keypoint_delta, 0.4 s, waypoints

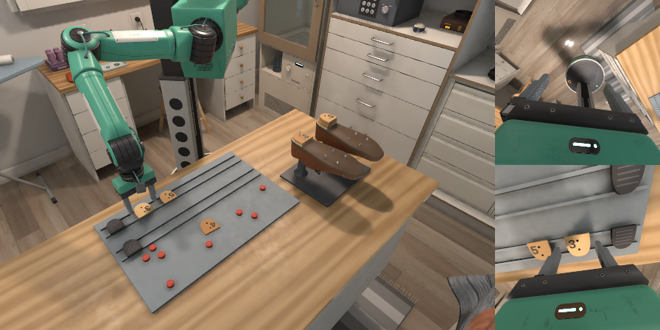R -327 744 678, 0 100 0, -74 0 -67, 68. L 233 426 1558, 0 100 0, -12 0 -99, 110. Base. Camera 797, 0 65 76, 100 0 0

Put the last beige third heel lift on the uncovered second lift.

R503522498498500499498499499 L500500500500500500500500500 B500500500
